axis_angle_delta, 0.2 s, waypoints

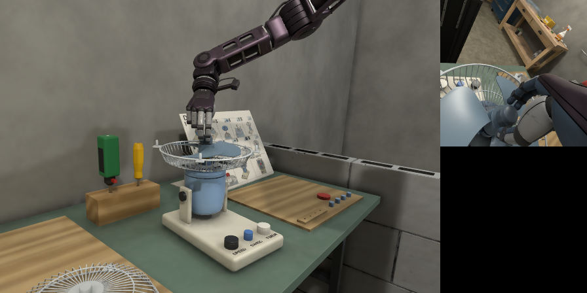R 444 -190 242, -2 2 -100, -36 93 2, 35, tips 12 16 105, 20 63 105, 5 63 105, -8 33 55, -18 33 50. Base. Camera 92 446 363, 43 -88 -20, -89 -45 4

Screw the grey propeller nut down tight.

position: 0.0 0.0 -0.1; rotation: -0.97 0.20 -0.12 0.1; gripper: 2.3; thumb: 0.0 0.5 0.0; index: 0.0 -0.5 0.0; middle: 0.0 -0.7 0.0; ring: 0.0 0.0 0.0; little: 0.0 0.0 -0.1
base: -0.1 0.0 0.0
